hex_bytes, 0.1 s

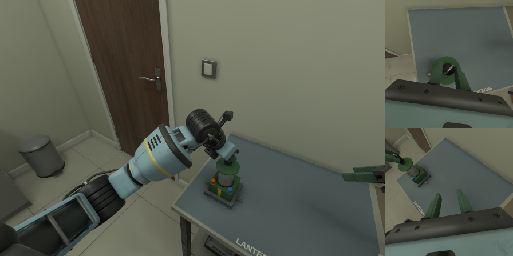R 419 364 304, -26 75 60, 92 0 40, 38. L 126 432 439, 48 81 32, 56 -1 -83, 28. Base. Camera 629, 0 58 81, 100 0 0

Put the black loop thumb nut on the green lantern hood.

800800800800800800A88800800800800800800D41800800800
